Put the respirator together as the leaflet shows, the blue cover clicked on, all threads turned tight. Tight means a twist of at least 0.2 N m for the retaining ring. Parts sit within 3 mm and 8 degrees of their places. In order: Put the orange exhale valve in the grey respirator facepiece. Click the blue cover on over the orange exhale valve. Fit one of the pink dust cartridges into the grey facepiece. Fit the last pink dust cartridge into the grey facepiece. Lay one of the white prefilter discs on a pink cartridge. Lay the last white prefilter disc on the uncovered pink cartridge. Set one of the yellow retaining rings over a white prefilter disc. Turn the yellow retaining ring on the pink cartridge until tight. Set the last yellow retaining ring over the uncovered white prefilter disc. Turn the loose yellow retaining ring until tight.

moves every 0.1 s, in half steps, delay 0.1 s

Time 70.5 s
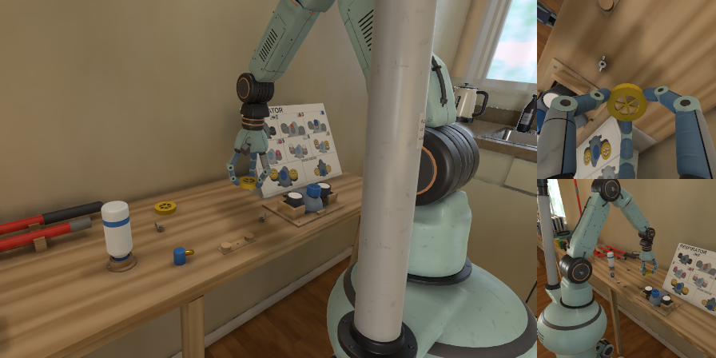C522 R494584451499600500420499561051t500466646i530517646m472516646e531459405

R595488537
R597488539
R595488539
R597488539
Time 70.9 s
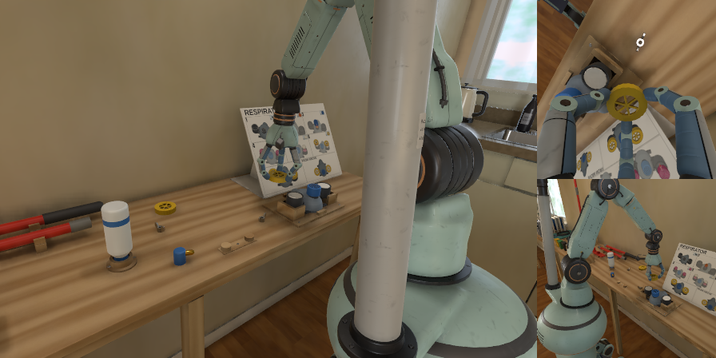C522 R515582459499600500420500560051t500467646i530517646m472516646e540456406

R595488537
R595488535500498498500
R591488535
R580490531
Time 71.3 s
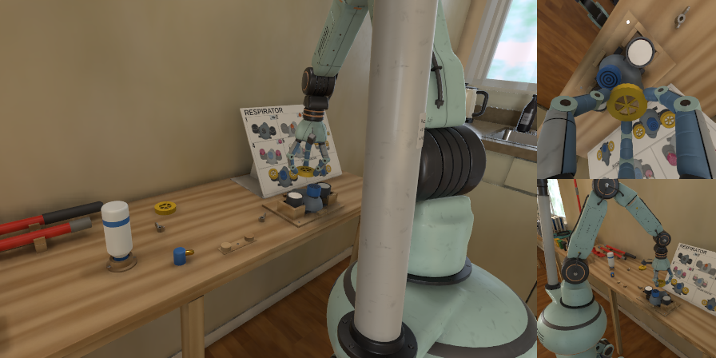C522 R535579467499600499419500559051t500467646i530517646m472516646e547455407

R558494523
R536496515
R516498506
hold
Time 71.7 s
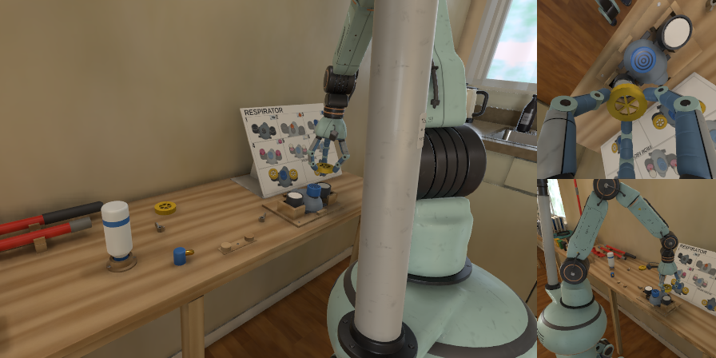C522 R549578472500600499419500559051t500467646i530517646m472516646e552455410

hold
hold
hold
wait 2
R500522500
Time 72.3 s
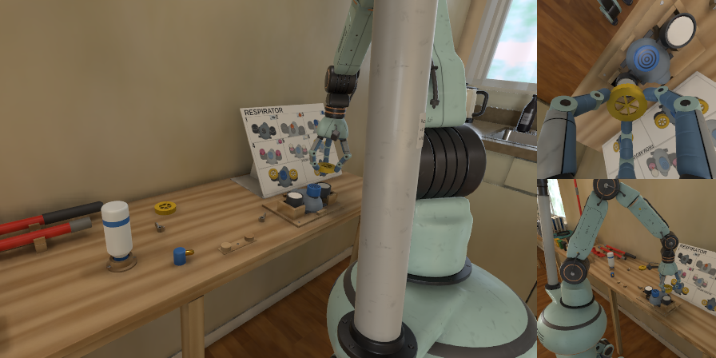C522 R549577472500600499419501559051t500467646i530517646m472516646e552455409

R500542502
R502552502
R502548500
R500536498
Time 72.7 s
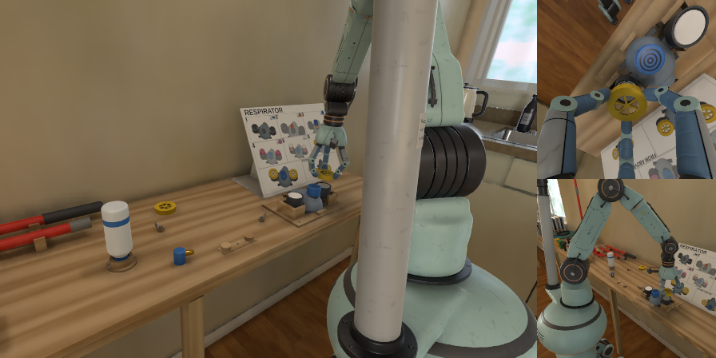C522 R549585472500600499419501559051t500467646i530517646m472516646e551458414

R500524500
R500518500
R500514500502506500500
R500508500502538500500
